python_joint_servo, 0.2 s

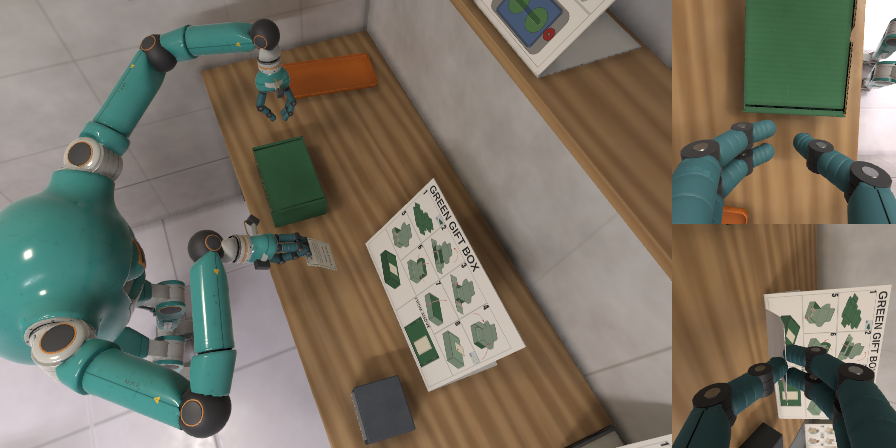R joints 116 60 -59 123 52 -90 78, 581 -68 1045, 81 13 -57, 56 9 82, 0, tips 0 -5 144, 12 8 146, -12 7 147. L joints 129 86 -81 75 -66 100 -148, 559 371 1027, 4 -19 -98, -98 -18 0, 15, tips 0 17 146, 12 -15 146, -12 -16 146. Torso joints 364. Base. Camera 570 -499 1979, 9 46 -88, 99 -14 3
right.servo_j([2.029, 1.049, -1.029, 2.149, 0.906, -1.574, 1.355])
right.gripper.move(0.000)
right.move_thumb(0.000, -0.005, 0.144)
right.move_index(0.012, 0.008, 0.146)
right.move_middle(-0.012, 0.007, 0.147)
left.servo_j([2.248, 1.498, -1.419, 1.310, -1.152, 1.738, -2.591])
left.gripper.move(0.015)
left.move_thumb(0.000, 0.017, 0.146)
left.move_index(0.012, -0.015, 0.146)
left.move_middle(-0.012, -0.016, 0.146)
torso.move(0.364)
base.move(0.000, 0.000, 0.000)

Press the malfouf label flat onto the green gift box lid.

right.servo_j([2.108, 0.872, -1.070, 2.088, 0.881, -1.667, 1.433])
right.move_thumb(0.000, 0.002, 0.141)
right.move_index(0.012, -0.001, 0.143)
right.move_middle(-0.012, -0.001, 0.142)
left.servo_j([2.268, 1.499, -1.428, 1.306, -1.149, 1.745, -2.591])
left.gripper.move(0.016)
torso.move(0.360)
